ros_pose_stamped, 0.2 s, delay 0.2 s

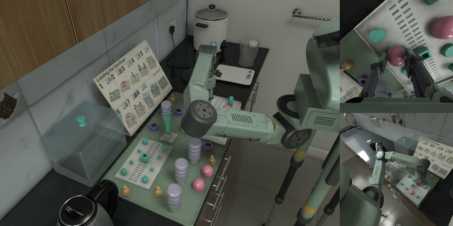R 562 -215 947, 0 0 -100, -71 71 0, 39. Base. Camera 461 786 1701, 20 -75 -64, -97 -24 -2
pose: {position: {x: 0.5624, y: -0.2151, z: 0.9466}, orientation: {x: -0.382, y: 0.924, z: -0.001, w: 0.001}}
gripper: {position: 0.0389}
base: {forward: 0.0000, left: 0.0000, turn_left: 0.000}

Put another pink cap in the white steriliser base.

pose: {position: {x: 0.5626, y: -0.2149, z: 0.9460}, orientation: {x: -0.382, y: 0.924, z: -0.002, w: 0.001}}
gripper: {position: 0.0540}
base: {forward: 0.0000, left: 0.0002, turn_left: 0.000}
